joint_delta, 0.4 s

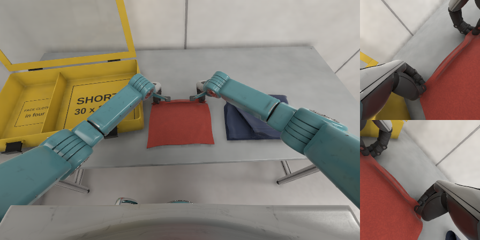R joints 56 15 -69 62 28 -51 44, 596 -95 14, -2 0 -100, 99 16 -2, 0, tips 16 44 121, 16 60 124, 4 55 123. L joints 43 10 -45 66 12 -60 36, 588 104 14, -3 0 -100, -100 7 3, 0, tips 18 -44 121, 21 -58 124, 3 -55 123. Torso joints 361. Base. Head 0 58. Camera 118 0 602, 53 0 -85, 0 -100 0

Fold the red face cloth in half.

R500499499493502498498500t504523488i504479492m501494498 L499499499494501500499500t502476488i499521491m501508497 B500500500
